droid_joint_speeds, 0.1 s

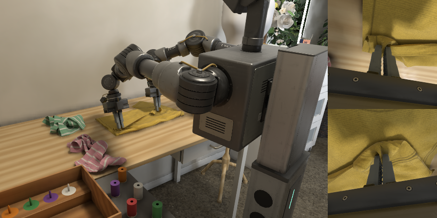R joints 98 4 -133 55 -64 42 -27, 606 -162 813, -24 5 -97, -17 -99 -1, 4. L joints 95 -11 -146 42 -70 59 -50, 581 120 813, -37 6 -93, -17 -99 1, 6. Torso joints 662. Base. Camera -342 852 1392, 61 -69 -39, -74 -68 4

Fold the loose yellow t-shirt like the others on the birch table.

[-0.02, -0.03, -0.02, -0.05, 0.00, 0.02, -0.01, 0.98, 0.00, 0.00, -0.02, -0.01, 0.01, 0.02, 0.00, 0.93, -0.001, 0.000, 0.000, 0.00]
